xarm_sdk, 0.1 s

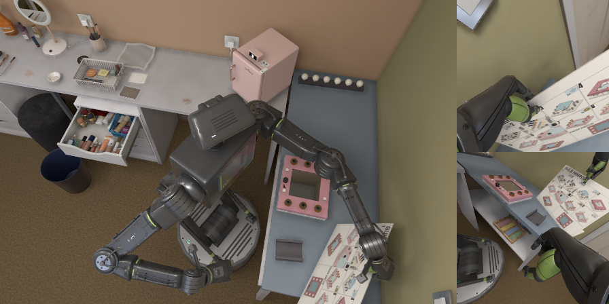R 237 -244 119, -18 20 -96, 65 76 3, 26, tips 15 18 124, 15 75 126, 6 43 74, -10 40 66, -21 39 59. L 675 39 250, -15 1 -99, -98 -12 14, 0, tips 15 -38 124, 22 -51 126, 8 -51 123, -10 -43 56, -22 -42 51. Base. Camera 406 -414 1441, -31 38 -87, 78 62 0
right.set_servo_cartesian([237.2, -244.5, 118.6, 178.0, -15.6, 139.7])
right.set_gripper_position(234)
right.move_thumb(14.8, 17.9, 124.3)
right.move_index(15.0, 75.4, 125.7)
right.move_middle(6.4, 43.3, 74.0)
right.move_ring(-9.9, 39.7, 65.7)
right.move_little(-21.0, 39.2, 59.4)
left.set_servo_cartesian([675.1, 39.0, 250.0, 171.7, 1.3, -83.0])
left.set_gripper_position(0)
left.move_thumb(14.5, -37.8, 123.7)
left.move_index(21.6, -51.4, 126.0)
left.move_middle(8.3, -51.0, 123.3)
left.move_ring(-10.3, -43.1, 56.0)
left.move_little(-22.0, -41.8, 51.0)
base.move(0.0, 0.0, 0.0)

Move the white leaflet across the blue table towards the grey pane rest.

right.set_servo_cartesian([237.1, -244.4, 118.6, 178.0, -15.6, 139.7])
right.set_gripper_position(232)
right.move_thumb(14.8, 17.5, 124.3)
right.move_index(15.0, 75.1, 125.7)
right.move_middle(6.4, 43.4, 74.2)
right.move_ring(-9.9, 39.8, 65.8)
right.move_little(-21.6, 39.2, 59.0)
left.set_servo_cartesian([676.5, 37.9, 248.8, 172.5, 1.1, -83.1])
left.move_thumb(15.5, -42.8, 121.7)
left.move_index(21.5, -48.8, 125.0)
left.move_middle(7.2, -49.6, 122.3)
left.move_ring(-10.6, -42.6, 55.7)
left.move_little(-21.4, -41.3, 51.4)
base.move(-0.1, 0.0, 0.0)
